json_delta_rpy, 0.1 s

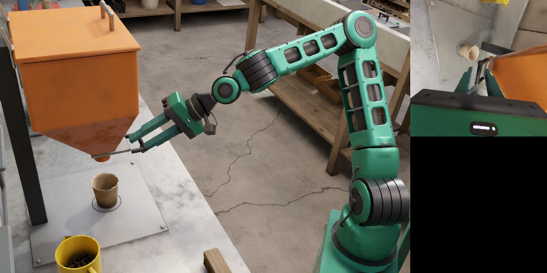R 890 82 189, 72 39 -57, 41 42 81, 37. Camera 436 874 838, 27 -78 -57, -93 -36 6

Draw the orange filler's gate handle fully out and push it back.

{"arm": {"grip": 0.00}}
